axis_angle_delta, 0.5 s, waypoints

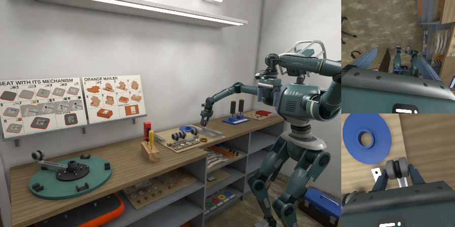R 445 -537 865, 10 -23 -97, -92 -40 0, 54. L 430 213 1202, 0 0 -100, 0 -100 0, 110. Base. Camera 1171 1122 1408, -23 -94 -25, -97 24 1

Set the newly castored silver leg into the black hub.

right position: -0.2 0.4 1.8; rotation: -0.31 0.51 0.80 0.9; gripper: 5.2
left position: 0.0 0.0 -0.1; rotation: -0.20 0.96 -0.22 0.1
base: 0.0 0.0 0.0
